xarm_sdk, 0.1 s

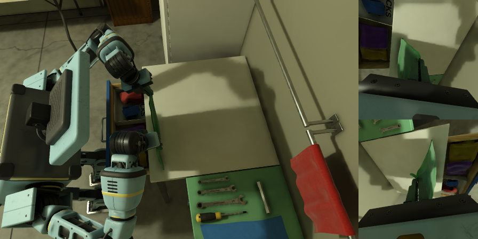R 517 -95 370, 38 26 -89, -92 0 -39, 4. L 517 130 376, 39 0 -92, 92 1 39, 3. Base. Camera 559 -425 1212, 6 44 -90, 99 -16 -1
right.set_servo_cartesian([517.3, -95.2, 370.1, -156.1, 13.9, -83.8])
right.set_gripper_position(34)
left.set_servo_cartesian([517.5, 129.8, 375.5, 157.0, -0.1, 90.4])
left.set_gripper_position(22)
base.move(0.0, 0.0, 0.0)

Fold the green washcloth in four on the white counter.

right.set_servo_cartesian([490.9, -94.9, 369.2, -158.2, 13.9, -84.2])
right.set_gripper_position(44)
left.set_servo_cartesian([490.7, 129.6, 374.5, 159.0, -0.4, 90.3])
left.set_gripper_position(4)
base.move(0.1, -0.1, 0.0)
